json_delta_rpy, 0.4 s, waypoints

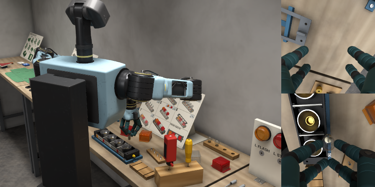R 325 -34 965, 0 -1 -100, 90 -44 0, 17, tips 19 -16 131, 19 18 131, -19 6 127, -19 -6 127. L 511 324 965, 0 0 -100, -100 4 0, 66, tips 19 41 130, 19 -42 131, -19 -41 131, -19 41 131. Base. Camera -893 -786 1666, 82 47 -33, 49 -87 -1

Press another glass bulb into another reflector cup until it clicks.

{"right": {"position": {"x": -23.3, "y": 49.6, "z": -9.1}, "rotation": {"roll": 0.6, "pitch": -0.1, "yaw": 2.0}, "grip": 0.02, "thumb": {"thumb_x": 0.0, "thumb_y": 8.9, "thumb_z": -2.9}, "index": {"index_x": 0.0, "index_y": -15.0, "index_z": -6.0}, "middle": {"middle_x": 0.0, "middle_y": -2.9, "middle_z": -0.9}, "ring": {"ring_x": 0.0, "ring_y": 3.0, "ring_z": -1.0}}, "left": {"position": {"x": 0.0, "y": 0.2, "z": -0.1}, "rotation": {"roll": -0.1, "pitch": 0.0, "yaw": 0.0}, "grip": 0.60, "thumb": {"thumb_x": 0.0, "thumb_y": 0.2, "thumb_z": 0.0}, "index": {"index_x": 0.0, "index_y": -1.1, "index_z": -0.2}, "middle": {"middle_x": 0.0, "middle_y": -1.2, "middle_z": 0.0}, "ring": {"ring_x": 0.0, "ring_y": 0.8, "ring_z": 0.0}}, "base": {"forward": -0.1, "left": 0.1, "turn_left": 0.0}}
